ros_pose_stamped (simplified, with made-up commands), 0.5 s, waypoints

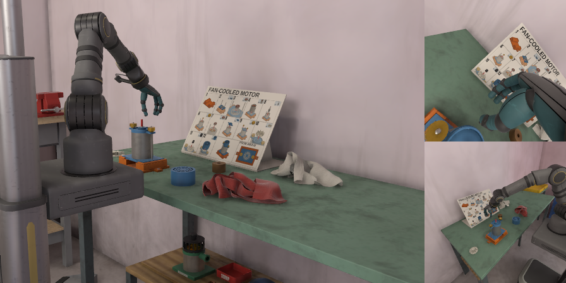R 488 298 191, 0 -1 -100, 100 -3 0, 31, tips 13 18 104, 20 61 106, 5 61 105. Base. Camera -620 -1223 463, 67 72 -20, 73 -68 1
pose: {position: {x: 0.4883, y: 0.2976, z: 0.1913}, orientation: {x: 0.716, y: 0.698, z: -0.003, w: 0.001}}
gripper: {position: 0.0306}
thumb: {thumb_x: 0.0126, thumb_y: 0.0177, thumb_z: 0.1042}
index: {index_x: 0.0203, index_y: 0.0609, index_z: 0.1057}
middle: {middle_x: 0.0053, middle_y: 0.0609, middle_z: 0.1051}
base: {forward: 0.0000, left: 0.0000, turn_left: 0.000}

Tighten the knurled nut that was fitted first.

pose: {position: {x: 0.4590, y: 0.2334, z: 0.1969}, orientation: {x: 0.553, y: 0.833, z: -0.004, w: -0.003}}
gripper: {position: 0.0313}
thumb: {thumb_x: 0.0121, thumb_y: 0.0176, thumb_z: 0.1042}
index: {index_x: 0.0205, index_y: 0.0614, index_z: 0.1050}
middle: {middle_x: 0.0052, middle_y: 0.0611, middle_z: 0.1052}
base: {forward: 0.0001, left: -0.0001, turn_left: 0.000}
